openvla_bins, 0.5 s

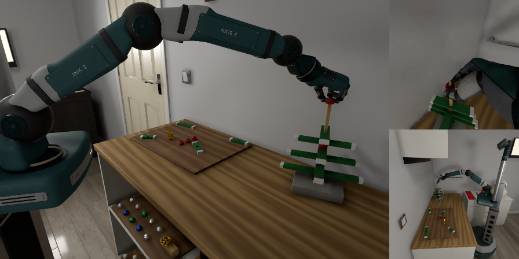R 408 -91 745, 35 51 79, 87 14 -48, 11, tips 17 28 124, 16 63 126, 6 45 63. Base. Camera 1322, -4 -94 -35

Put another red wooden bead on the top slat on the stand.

131 190 151 127 128 129 0 128 128 128 128 128 128 128 128 128 128 128 128
